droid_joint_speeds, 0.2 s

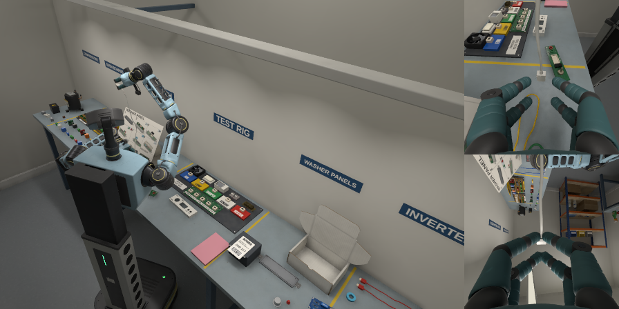R joints 121 -1 -45 63 99 -80 -84, 385 164 622, 22 84 -50, -97 25 0, 1, tips 18 -9 129, 19 8 129, -19 4 130, -19 -5 130. L joints 23 52 -21 107 110 -93 16, 382 166 117, -27 -75 -61, -94 35 -2, 30, tips 19 23 131, 19 -23 131, -19 -23 131, -19 23 131. Torso joints 707. Base. Camera -848 -834 1219, 79 23 -57, 31 -95 5

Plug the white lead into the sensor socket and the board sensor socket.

[0.00, 0.00, 0.00, 0.00, 0.00, 0.00, 0.00, 1.00, 0.000, 0.000, 0.000, 0.000, 0.000, 0.000, 0.000, 0.000, 0.000, 0.000, 0.000, 0.000, 0.01, -0.03, -0.03, 0.01, -0.02, 0.01, -0.01, 0.73, 0.000, 0.000, 0.000, 0.000, 0.000, 0.000, 0.000, 0.000, 0.000, 0.000, 0.000, 0.000, 0.000, 0.000, 0.000, 0.00]
